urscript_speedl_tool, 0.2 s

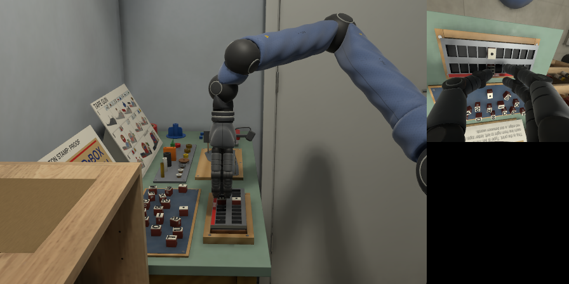R 18 433 996, -2 98 -19, -3 -19 -98, 20, tips 0 -22 177, 15 21 178, -15 21 178. Base. Camera 523, 0 29 96, 100 1 0

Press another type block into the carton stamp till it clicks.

speedl(in_tool([-0.001, 0.030, 0.030, 0.05, 0.06, 0.05]), a=5)
rq_move(221)
set_thumb([0.000, 0.000, 0.000])
set_index([0.000, 0.000, 0.000])
set_middle([0.000, 0.000, 0.000])
set_base([0.000, 0.000, 0.00])
